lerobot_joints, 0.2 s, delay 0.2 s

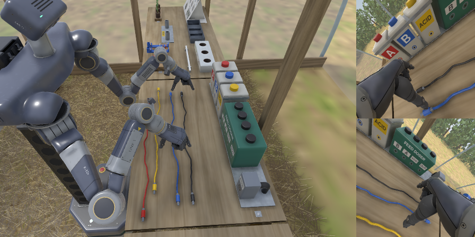R joints 47 64 -70 118 42 -98 53, 466 -162 132, 0 0 -100, 100 0 0, 71, tips 15 -12 123, 16 104 124, 6 44 77, -10 40 72, -22 38 69. L joints 15 31 -2 102 9 -97 -10, 527 278 75, 0 0 -100, -100 0 0, 72, tips 15 12 123, 16 -105 124, 6 -44 75, -10 -40 66, -21 -39 60. Torso joints 559. Base. Camera 448 -692 845, 4 69 -72, 100 -5 0
{"right_j1.pos": 47.0, "right_j2.pos": 64.4, "right_j3.pos": -70.3, "right_j4.pos": 118.5, "right_j5.pos": 41.8, "right_j6.pos": -97.9, "right_j7.pos": 52.5, "right_grip.pos": 74, "right_thumb_x.pos": 15.1, "right_thumb_y.pos": -12.2, "right_thumb_z.pos": 123.0, "right_index_x.pos": 15.7, "right_index_y.pos": 104.5, "right_index_z.pos": 124.2, "right_middle_x.pos": 5.9, "right_middle_y.pos": 43.6, "right_middle_z.pos": 76.7, "right_ring_x.pos": -10.2, "right_ring_y.pos": 39.8, "right_ring_z.pos": 71.7, "right_little_x.pos": -21.7, "right_little_y.pos": 37.7, "right_little_z.pos": 68.8, "left_j1.pos": 15.2, "left_j2.pos": 31.0, "left_j3.pos": -1.6, "left_j4.pos": 102.5, "left_j5.pos": 9.0, "left_j6.pos": -97.1, "left_j7.pos": -9.6, "left_grip.pos": 75, "left_thumb_x.pos": 15.1, "left_thumb_y.pos": 12.3, "left_thumb_z.pos": 123.0, "left_index_x.pos": 15.6, "left_index_y.pos": -105.5, "left_index_z.pos": 123.8, "left_middle_x.pos": 5.9, "left_middle_y.pos": -43.7, "left_middle_z.pos": 74.7, "left_ring_x.pos": -9.6, "left_ring_y.pos": -39.9, "left_ring_z.pos": 66.2, "left_little_x.pos": -21.4, "left_little_y.pos": -39.1, "left_little_z.pos": 60.1, "t1.pos": 558.9, "forward.pos": 0.0, "left.pos": 0.0, "turn_left.pos": 0.0}

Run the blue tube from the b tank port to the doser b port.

{"right_j1.pos": 48.5, "right_j2.pos": 65.1, "right_j3.pos": -70.6, "right_j4.pos": 118.8, "right_j5.pos": 41.7, "right_j6.pos": -98.5, "right_j7.pos": 50.8, "right_grip.pos": 60, "right_thumb_x.pos": 15.2, "right_thumb_y.pos": -0.6, "right_thumb_z.pos": 124.0, "right_index_x.pos": 15.6, "right_index_y.pos": 94.0, "right_index_z.pos": 125.0, "right_middle_x.pos": 6.5, "right_middle_y.pos": 43.5, "right_middle_z.pos": 74.5, "right_ring_x.pos": -10.3, "right_ring_y.pos": 39.9, "right_ring_z.pos": 66.9, "right_little_x.pos": -21.0, "right_little_y.pos": 39.1, "right_little_z.pos": 60.0, "left_j1.pos": 15.2, "left_j2.pos": 30.6, "left_j3.pos": -2.5, "left_j4.pos": 104.2, "left_j5.pos": 7.3, "left_j6.pos": -98.1, "left_j7.pos": -10.0, "left_grip.pos": 60, "left_thumb_x.pos": 15.1, "left_thumb_y.pos": 0.5, "left_thumb_z.pos": 124.1, "left_index_x.pos": 15.6, "left_index_y.pos": -94.8, "left_index_z.pos": 124.9, "left_middle_x.pos": 5.9, "left_middle_y.pos": -43.1, "left_middle_z.pos": 75.4, "left_ring_x.pos": -9.8, "left_ring_y.pos": -40.1, "left_ring_z.pos": 66.7, "left_little_x.pos": -21.2, "left_little_y.pos": -39.3, "left_little_z.pos": 60.0, "t1.pos": 559.0, "forward.pos": 0.0, "left.pos": 0.0, "turn_left.pos": 0.0}
